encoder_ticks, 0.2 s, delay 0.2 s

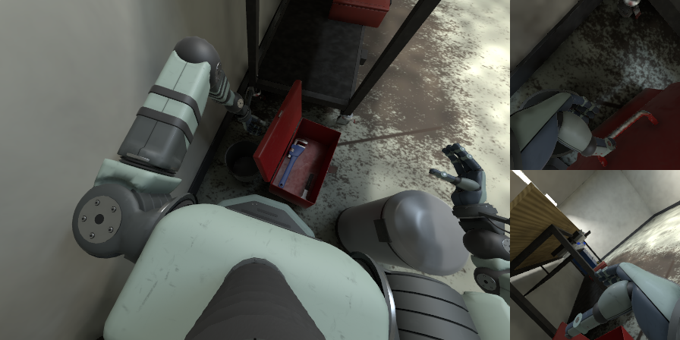R joints 158 68 -50 115 -78 -8 -3, 422 -372 530, 50 87 6, 87 -50 3, 81, tips 13 -10 103, 18 89 104, 3 90 105, -11 90 102. L joints 103 1 -10 79 -35 -12 102, 551 131 262, 15 -87 -48, -7 -49 87, 49, tips 13 -8 104, 18 -70 105, 3 -70 105, -10 -71 102. Torso joints 208. Camera 106 17 915, 34 12 -93, 32 -95 0
3845,2821,1476,3357,1157,1959,2016,81,13,-10,103,18,89,104,3,90,105,-11,90,102,3217,2062,1929,2943,1651,1908,3212,49,13,-8,104,18,-70,105,3,-70,105,-10,-71,102,208

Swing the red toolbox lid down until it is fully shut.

3845,2822,1476,3357,1158,1959,2016,81,13,-10,103,18,89,104,3,90,105,-11,90,102,3208,2048,1941,2939,1664,1917,3222,41,13,-14,104,18,-65,105,3,-65,105,-10,-66,102,208
